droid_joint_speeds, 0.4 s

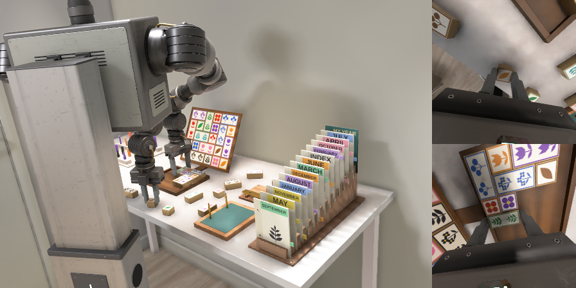R joints 72 -2 -113 65 -62 -7 99, 505 -31 832, 0 0 -100, -86 50 0, 66. L joints 64 -10 -122 105 -70 -32 25, 250 -1 827, 0 0 -100, -3 -100 0, 30. Torso joints 874. Base. Camera -890 -581 1452, 91 25 -33, 23 -97 -11

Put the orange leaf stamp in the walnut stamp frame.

[0.18, 0.18, 0.06, 0.43, -0.12, -0.02, 0.14, 0.60, 0.06, -0.02, 0.04, 0.08, -0.06, 0.04, 0.07, 0.80, -0.001, 0.000, 0.000, 0.000]
